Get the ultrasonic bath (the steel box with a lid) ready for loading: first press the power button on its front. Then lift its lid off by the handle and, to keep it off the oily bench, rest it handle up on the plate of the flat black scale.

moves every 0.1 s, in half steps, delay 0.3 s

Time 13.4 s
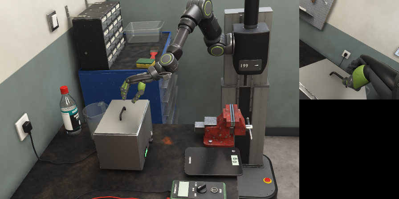C529 R462655538459588476409460508024t517531613i525570614m506570614r489571611l473571599e546587604

hold
R504500501
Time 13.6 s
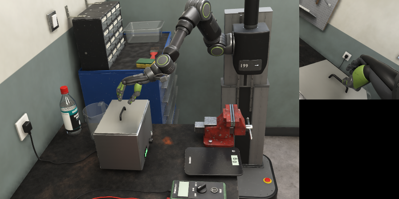C529 R459655538458588478409458504024t517530613i525571614m506570614r489571611l472572599e544588603

R500514500
R496528497500498500500
R491540495
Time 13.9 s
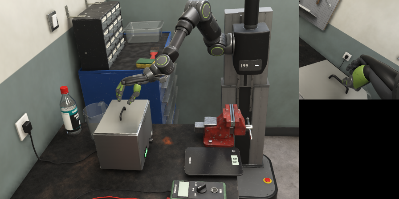C529 R459655537458588478410458504024t517530613i525571614m506570614r489571611l472572599e544589602

R487544492
R487538492
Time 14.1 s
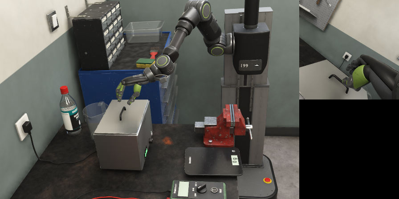C529 R459656537458588477410457504024t517530613i525571614m506570614r489571611l472572599e544589602

R491528493t500503500i500501500m500498500r500497500l500499500
R495514495t500505500i500499500m500496500r500495500l500497500
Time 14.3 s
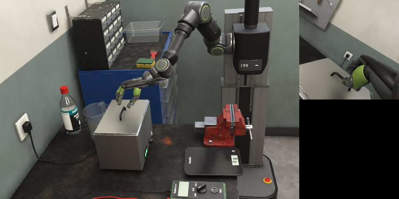C529 R458660537458588477409458503024t517530613i525571614m506570614r489571611l472572599e543591600

Rm500496500r500495500
R500502500t499504500m500496500r500495500
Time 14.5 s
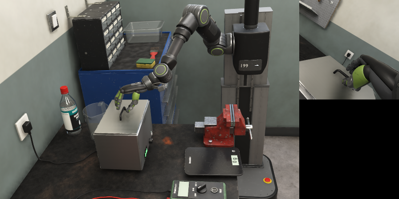C529 R456665536458588477409458503024t517530613i525571614m506570614r489571611l472572599e541593597

Rt499504500i500497500m500496500r500495500
Rt499504500i500497500m500496500r500495500
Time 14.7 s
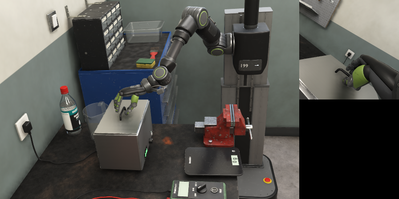C529 R455666535458588477409458503021t517533613i525571614m506569614r489568611l472571599e540595596

Rt500504500i500496499m500495500r500495500l500504500
Rt500504500i500496499m500495500r500495500
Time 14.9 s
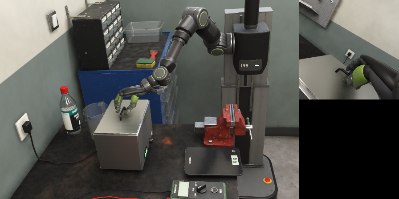C529 R455667535458588477409458503016t517536613i525570614m506566614r489566611l472570599e540595596

Rt500504500m500495500r500494500
Rt500499500i500501501m500495500r500495500l500501500
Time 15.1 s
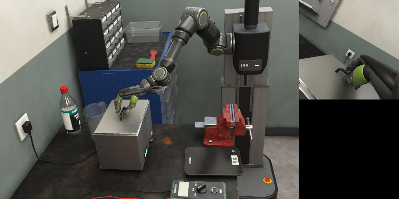C529 R455667535458588477409458503012t516538613i525568614m506564614r489563611l472570599e540595596

Rm500495500
Rm500496500
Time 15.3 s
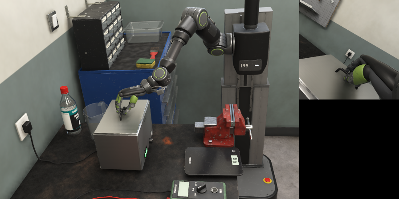C529 R455667535458588477409458503007t516540613i524565613m506561614r489560612l472573599e540595596

Ri500499500m500499500
hold
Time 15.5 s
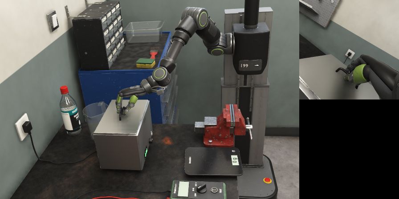C529 R455667535458588477409458503005t516541614i525565613m506559614r489557612l472574599e540595596

Ri500498500
Ri500497500
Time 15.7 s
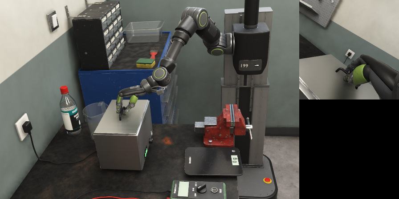C529 R455667535458588477409458503006t516539613i525566613m507556615r489555612l472574599e540595596

Ri500497499
Ri500496499
Ri500498500
Rt500502499i500504501m500498499r500501500
